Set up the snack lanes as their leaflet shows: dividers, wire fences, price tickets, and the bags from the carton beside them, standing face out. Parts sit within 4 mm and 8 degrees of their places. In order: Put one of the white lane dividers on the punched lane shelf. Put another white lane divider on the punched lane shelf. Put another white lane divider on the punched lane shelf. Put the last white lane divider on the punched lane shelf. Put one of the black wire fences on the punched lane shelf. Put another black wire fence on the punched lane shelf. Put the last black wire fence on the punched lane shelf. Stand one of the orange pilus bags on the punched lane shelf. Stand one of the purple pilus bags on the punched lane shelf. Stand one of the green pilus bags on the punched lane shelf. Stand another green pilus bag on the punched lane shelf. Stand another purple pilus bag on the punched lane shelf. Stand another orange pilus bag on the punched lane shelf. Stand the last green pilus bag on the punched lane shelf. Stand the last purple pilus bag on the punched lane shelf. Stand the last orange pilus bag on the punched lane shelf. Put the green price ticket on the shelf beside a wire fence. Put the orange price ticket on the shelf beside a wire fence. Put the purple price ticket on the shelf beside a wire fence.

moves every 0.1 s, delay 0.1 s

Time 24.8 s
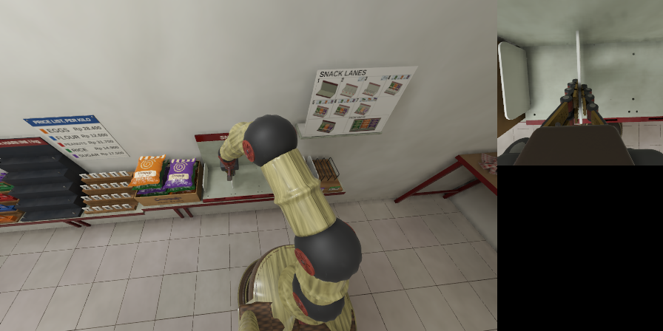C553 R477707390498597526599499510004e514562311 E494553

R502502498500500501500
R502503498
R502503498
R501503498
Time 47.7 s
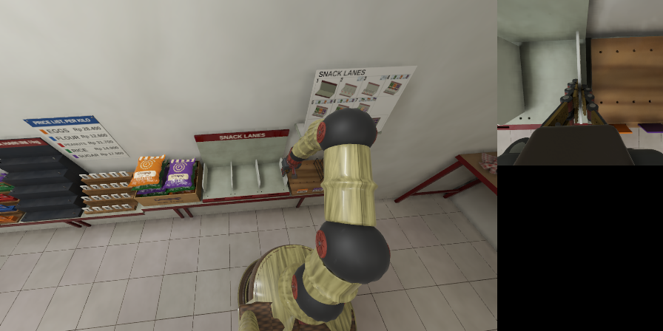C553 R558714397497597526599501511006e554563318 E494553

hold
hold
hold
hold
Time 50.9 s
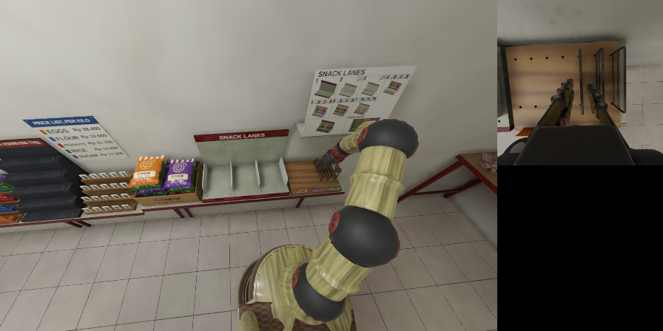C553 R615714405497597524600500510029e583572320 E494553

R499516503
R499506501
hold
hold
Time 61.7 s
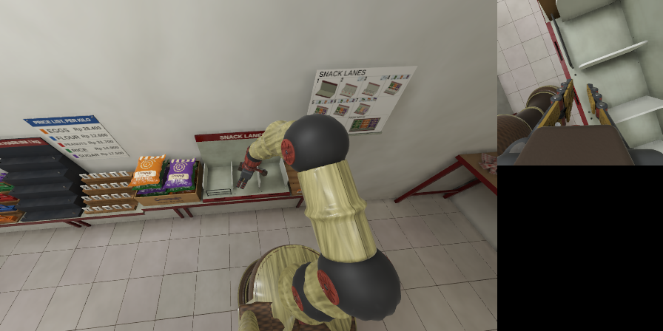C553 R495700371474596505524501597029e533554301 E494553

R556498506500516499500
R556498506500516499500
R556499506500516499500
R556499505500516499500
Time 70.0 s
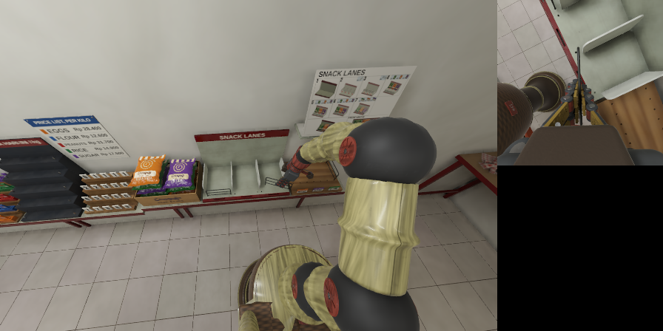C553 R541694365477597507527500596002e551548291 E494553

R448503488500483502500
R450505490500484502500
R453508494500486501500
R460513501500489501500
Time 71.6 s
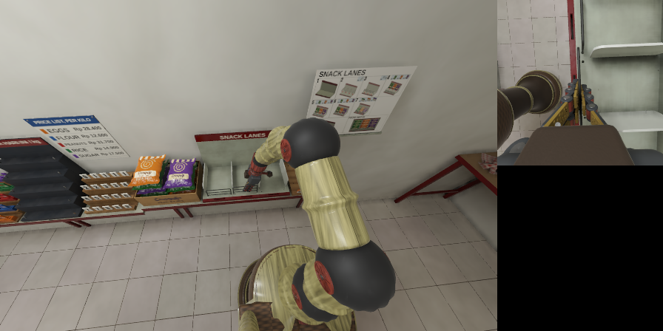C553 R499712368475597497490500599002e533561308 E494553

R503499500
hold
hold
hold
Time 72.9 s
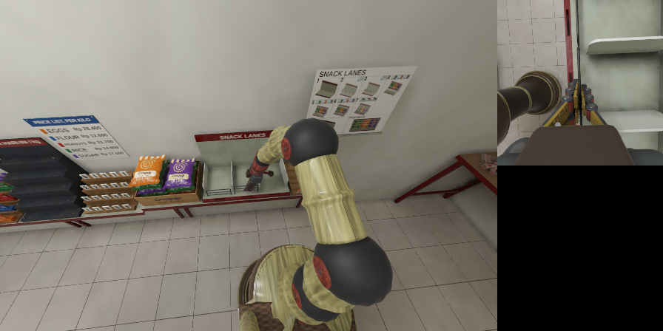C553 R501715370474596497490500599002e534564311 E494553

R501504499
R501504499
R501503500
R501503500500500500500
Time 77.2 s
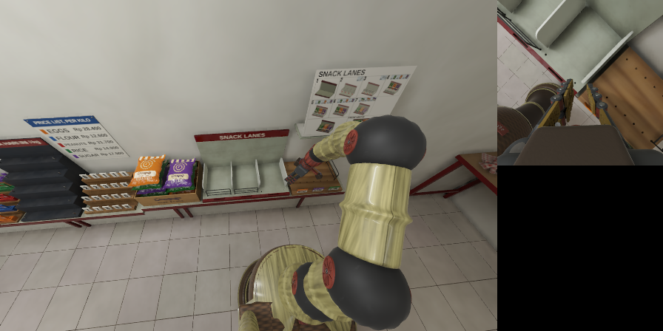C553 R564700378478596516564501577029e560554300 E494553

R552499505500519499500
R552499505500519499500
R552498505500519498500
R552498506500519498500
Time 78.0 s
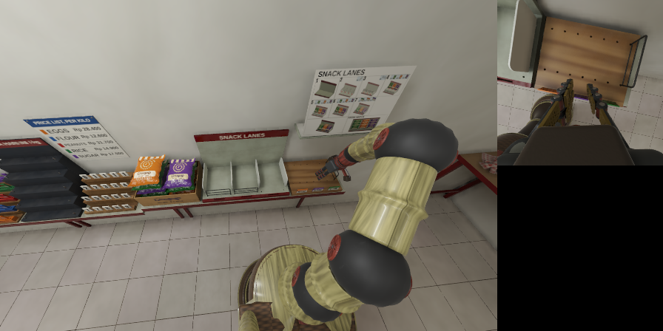C553 R609700384491597524595501531029e577558303 E494553

R551501516500515499500
R546505523500511499500
R541507529500506499500
R532507529500503499500
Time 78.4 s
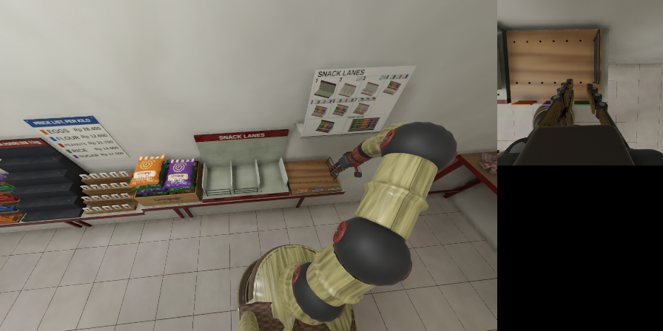C553 R630702392495597525599502512029e587564309 E494553

R523505524
R511502513
hold
hold
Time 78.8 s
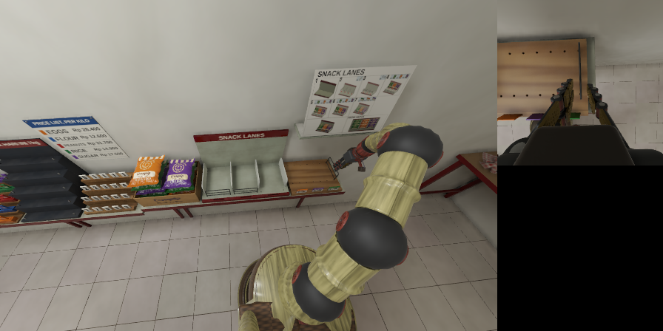C553 R638704400496597524599502511029e593572315 E494553

R498498498501500499500
hold
hold
hold
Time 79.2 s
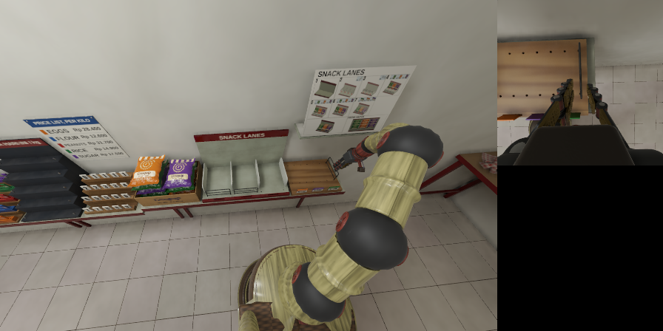C553 R639704401497597525599501511029e593572315 E494553

hold
R498497499
R497497499
hold
hold
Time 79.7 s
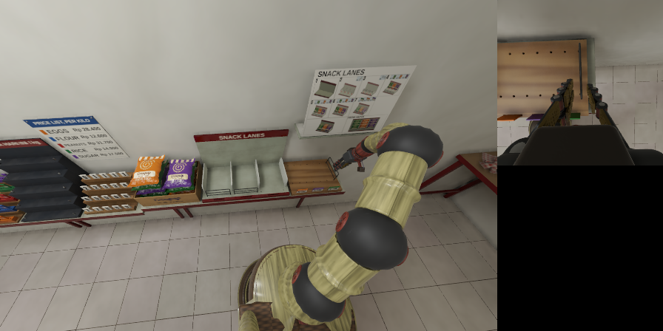C553 R638704401497597525599501511029e593572315 E494553

hold
R498508508
R497517517
R497524516500500499500
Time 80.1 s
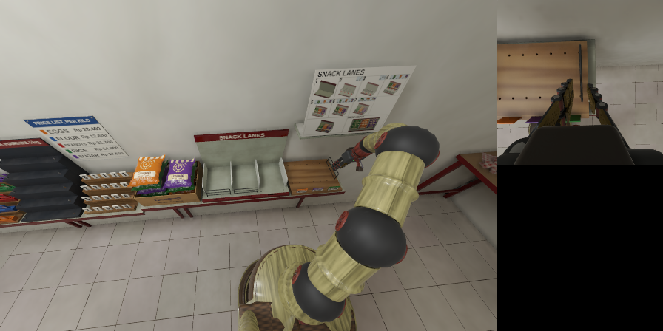C553 R638705403497597526599501511029e593573317 E494553

R498524511
R498523506
R498520504
R498511502
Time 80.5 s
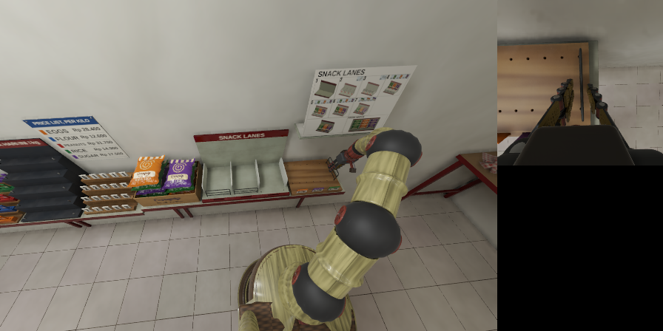C553 R637718408497597525599500511029e595582322 E494553

hold
R500497499
R500498498501500500471
hold
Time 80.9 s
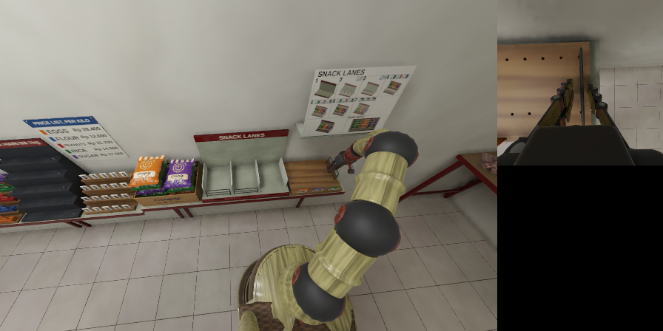C553 R637720409497597525599500511029e595584324 E494553

R499498499500500500500
hold
hold
hold
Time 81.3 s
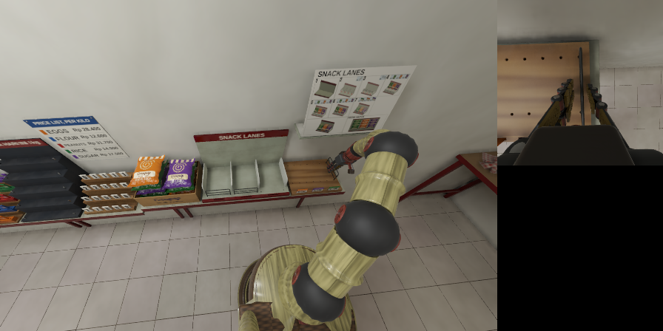C553 R637720409497597526599500511026e595584324 E494553

hold
hold
hold
hold
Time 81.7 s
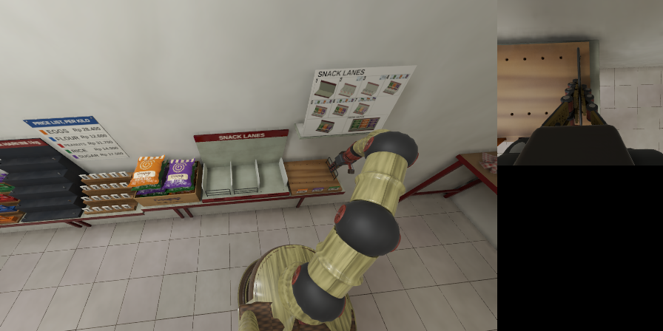C553 R637720409497597526599500511003e595584324 E494553

hold
hold
R499485499
R499472497
R498463489500497500500
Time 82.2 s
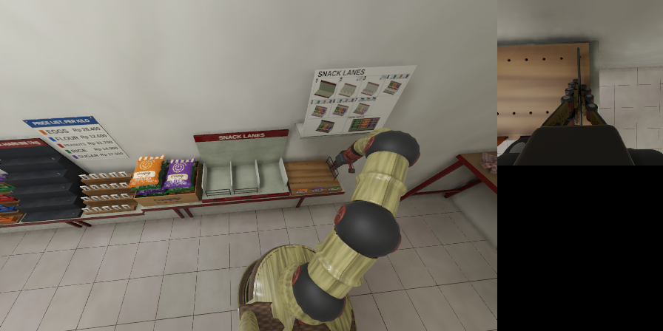C553 R637717408497597526599500511002e595583323 E494553

R496462479500494500500
R495462468500491500500
R493464461499489500500
R489466458499487501500
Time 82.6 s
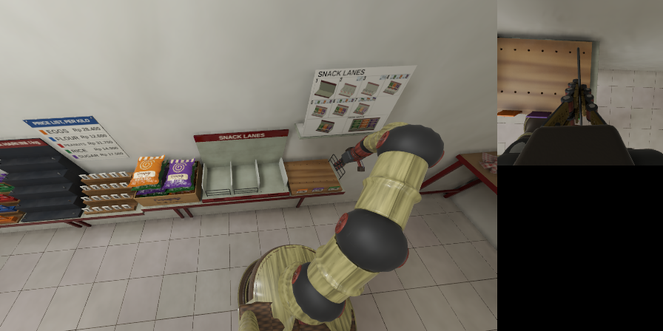C553 R636701398495596526598499521002e592571314 E494553

R485469460499485501500
R477478467499483500500
R468489475499482500500
R461497482498481501500
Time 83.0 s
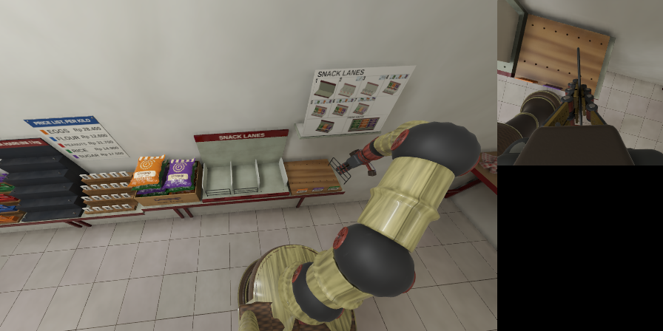C553 R628690384490596524591499542002e586559302 E494553

R459501487499481501500
R458503488500481500500
R458503488500481500500
R458502488499482501500
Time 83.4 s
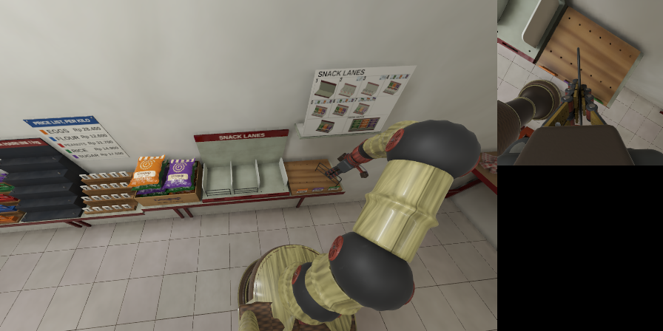C553 R611691378484597520575499566002e579555298 E494553

R458503488499482501500
R459503489500481500500
R458503488500482501500
R458502488500482501500
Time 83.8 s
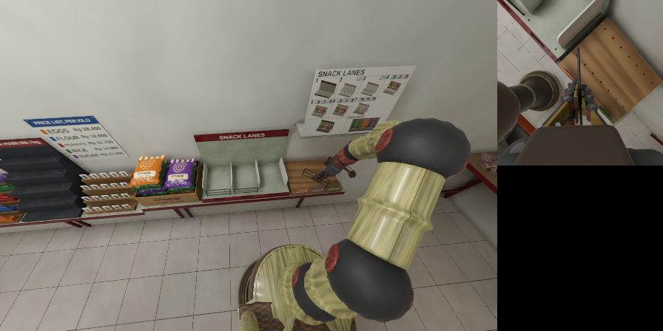C553 R593693373479597514554500584002e573553297 E494553

R459502488500482501500
R459502488500482501500
R459503488500482501500
R459502489500482500500
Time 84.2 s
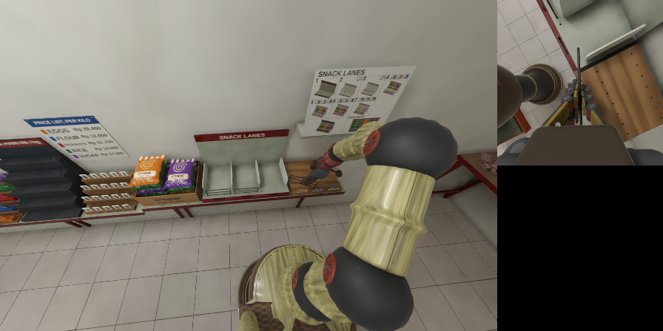C553 R575695368475597507529500596002e567552296 E494553

R458503489500482500500
R458505490500482501500
R458508492500483501500
R462513499500486501500
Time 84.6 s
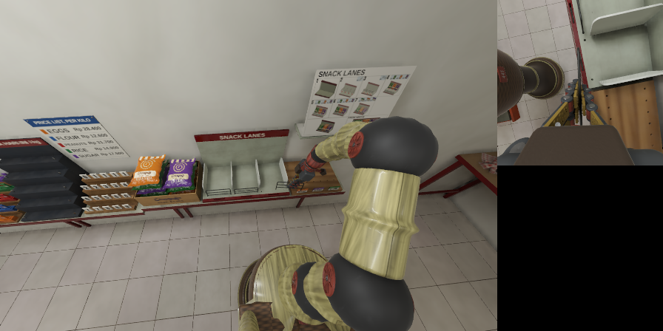C553 R558698364475597500502500600002e560552296 E494553

R468518506500490501500
R475522512
R481523514501499501500
R486521514
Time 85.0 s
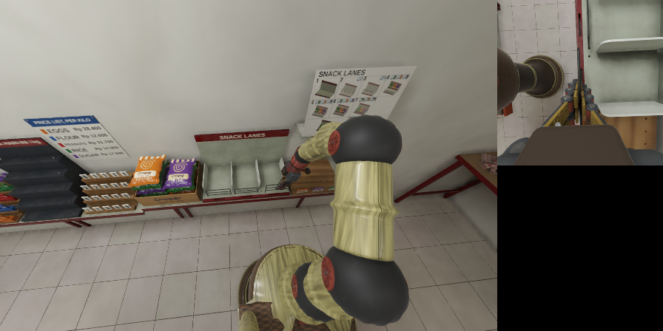C553 R546705367475597496490501599002e555557304 E494553

R489517512
R494510507
hold
hold
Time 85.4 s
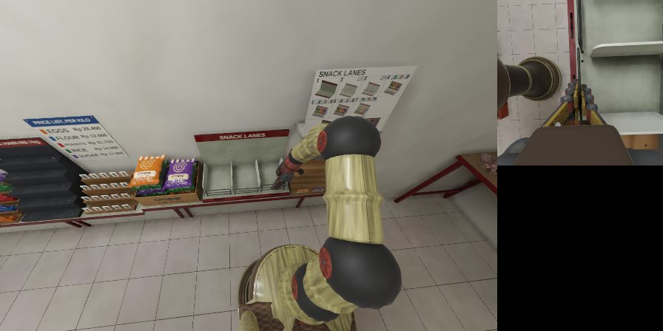C553 R540713371474597497489500599002e553562310 E494553

hold
hold
hold
R501499500
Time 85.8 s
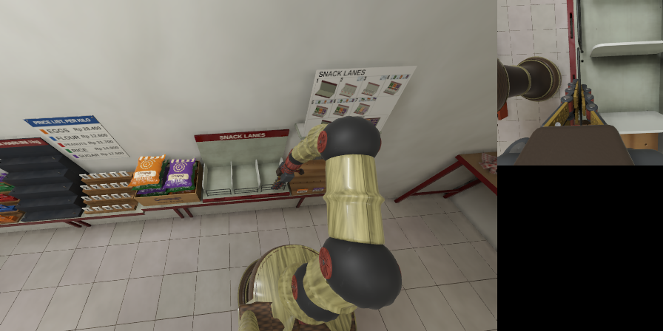C553 R540713372474597497490500599002e553562311 E494553

R502499500
Re501498513
hold
hold
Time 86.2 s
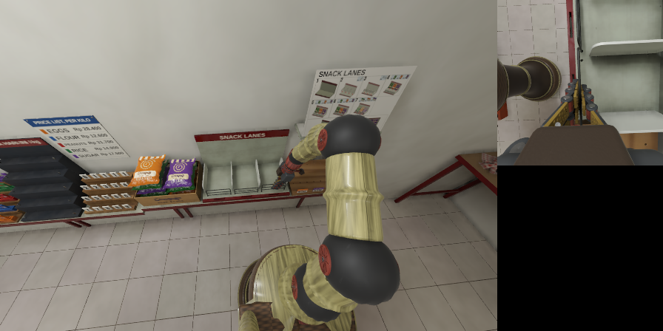C553 R541713372474597497490500599002e553562312 E494553

hold
R501499500
R502500501
R502501503500499500500
R502501504
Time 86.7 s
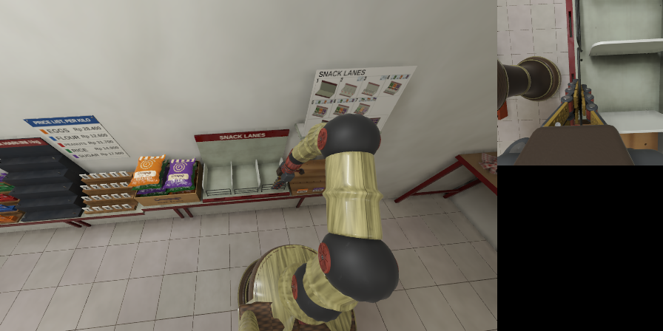C553 R541714373474597497490500599002e554562312 E494553

R502502503
R501503500
R500503499
R500503499
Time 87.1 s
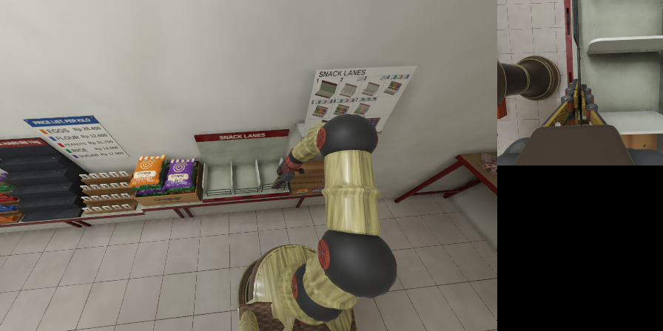C553 R541715374474597497489500599002e554564314 E494553

R500504499
R501504499
R501504499
R501504499
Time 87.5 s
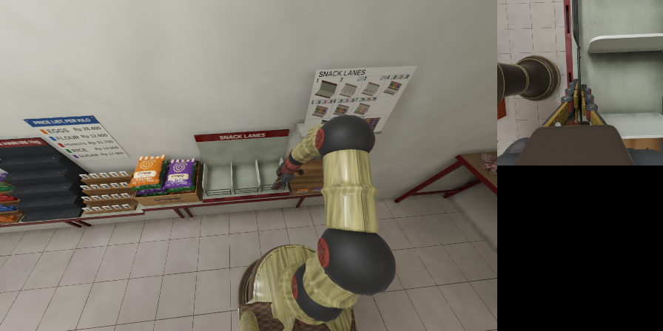C553 R541718374474597497489500599002e554565315 E494553

R500504499
R500503499
R500502499
hold
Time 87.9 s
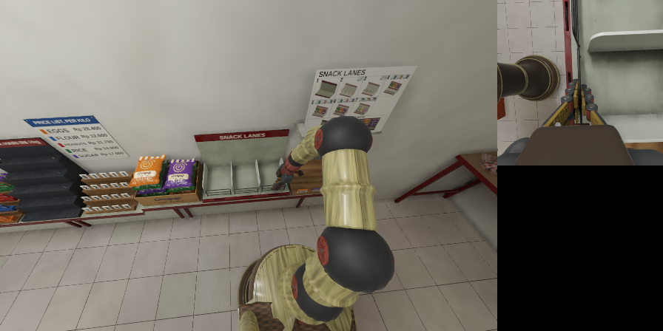C553 R541720374474597497489500599002e554567317 E494553

R500500499500500500523
hold
hold
hold
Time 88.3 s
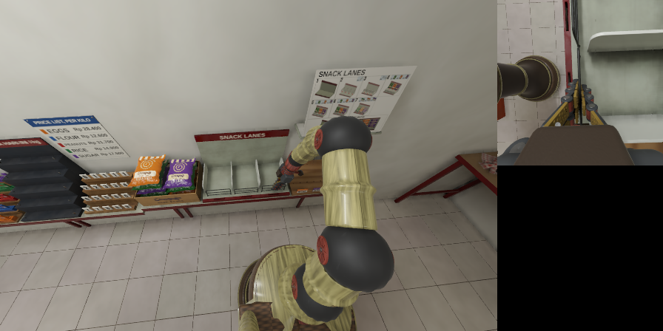C553 R541720374474596497489500599002e554567317 E494553

hold
hold
hold
hold
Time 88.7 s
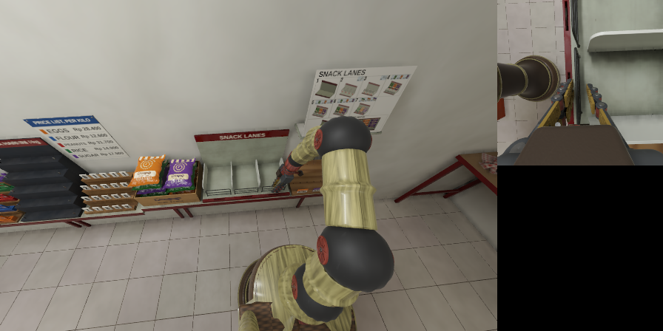C553 R541720374474596497489500599029e554567317 E494553

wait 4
R500498498
hold
hold
hold
R501484499
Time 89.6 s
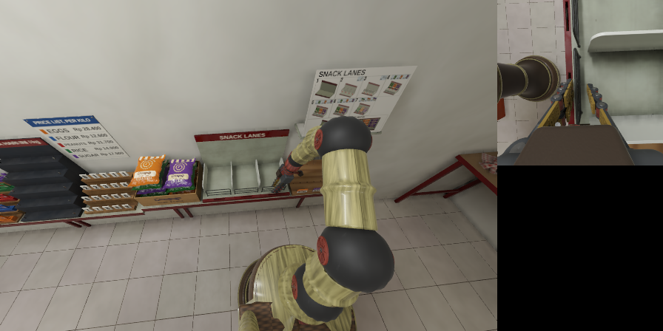C553 R541720374474596497489500599029e554567317 E494553

R500468499
R500458499500501500500
R498458499499502499509
R494464504499508499500
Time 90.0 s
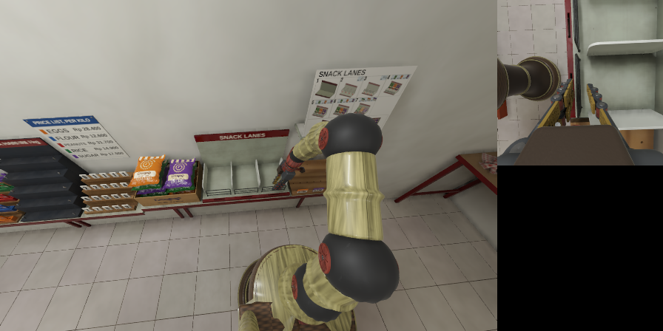C553 R541709373474597497490500599029e553560310 E494553

R489472508498514498518
R487479509497516498500
R486482510497517498527
R487484509498517498500
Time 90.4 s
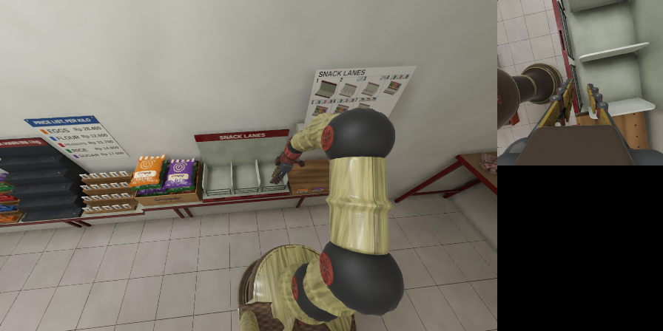C553 R537697377477597499507502600033e550554305 E494553

R487484509498517498524
R487484508498518498500
R487484509498517498515
R487484509498517498500
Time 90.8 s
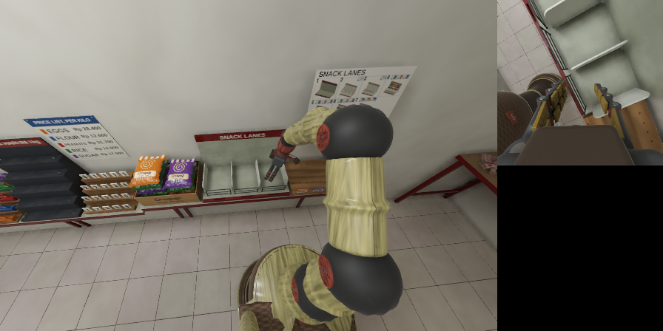C553 R531690381481598502534505594064e547551303 E494553

R487484509498517498513
R488484508498517498500
R487484509498517498514
R487484509498517498500
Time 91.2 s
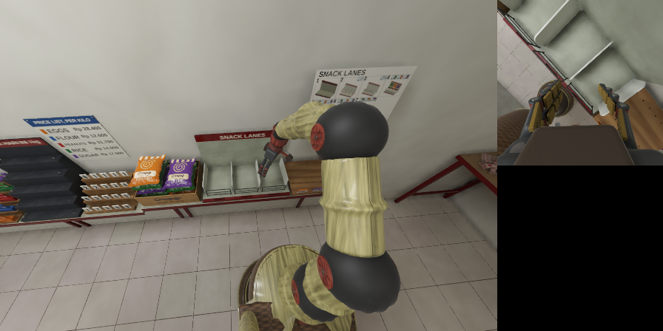C553 R525684385485599503557506582081e543549302 E494553

R488484509498517498514
R488484509498517498500
R488484508498517498514
R488484508498517498500
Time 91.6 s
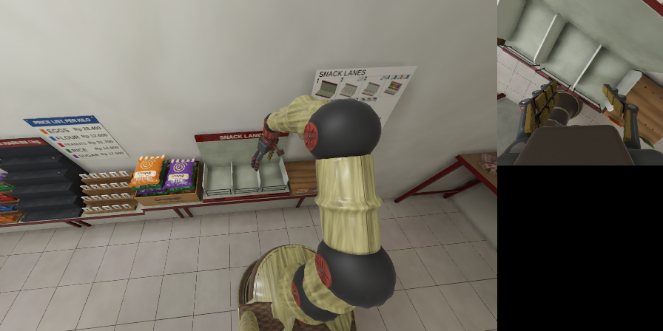C553 R520678390490599503577506564098e540548302 E494553

R487484509498517498514
R488484509498517498500
R488484509498517498514
R488484508498517498500
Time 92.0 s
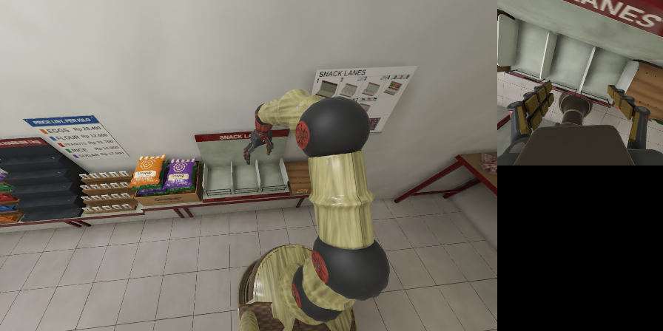C553 R514671394494600502591504541116e537548304 E494553

R488484508498517498513
R489486507498515498500
R491488506499513498500
R495492503499508499500
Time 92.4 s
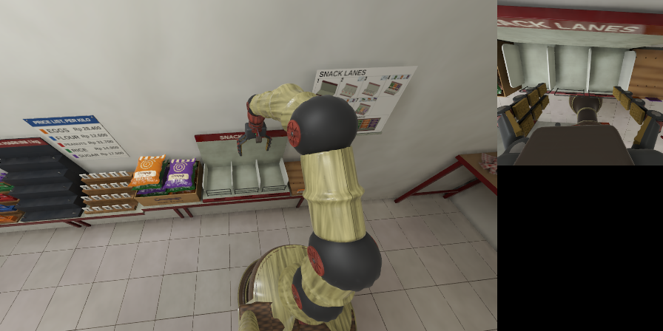C553 R508665398499600500599501517132e534549306 E494553

hold
hold
hold
hold
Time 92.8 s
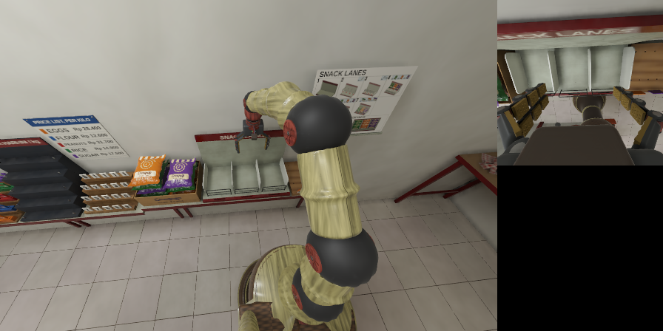C553 R507664399500600499600500510132e533550307 E494553

hold
B500502500
B500506500
B500512500
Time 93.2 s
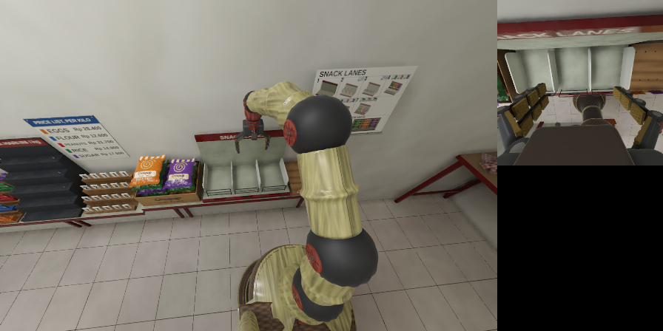C553 R506664399499600499600501510132e532550307 E494553

B500518500
B500524500
B500530500
B500536500
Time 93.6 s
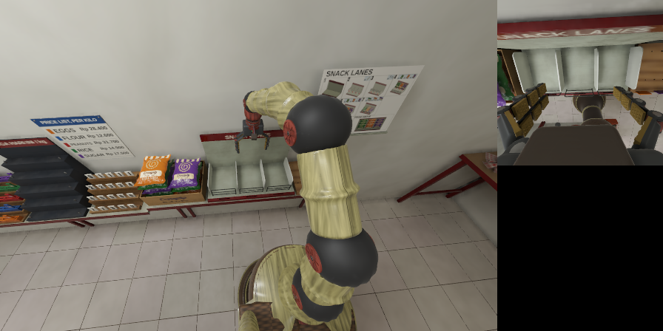C553 R506664399499600499600501510132e532550307 E494553

B500542500
B500547500
B500550500
B500554500
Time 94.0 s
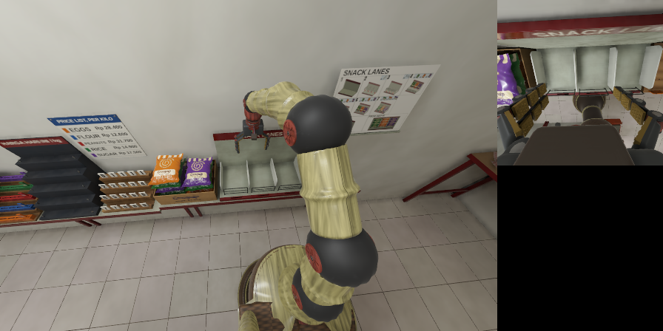C553 R506664399499600499600501510132e532550307 E494553

B500558500
B500561500
B500562500
B500564500
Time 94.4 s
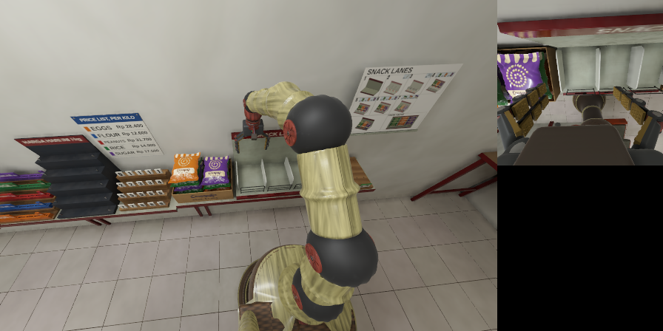C553 R506664399499600499600501510132e536550307 E494553

B500565500
B500565500
B500564500
B500563500
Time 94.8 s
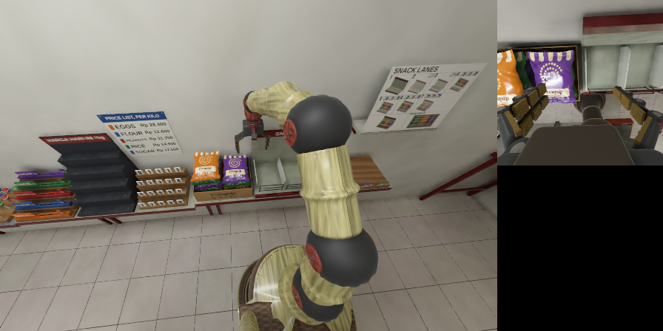C553 R507664399500600499600500510132e536550307 E494553

B500562500
B500560500
B500556500
B500553500
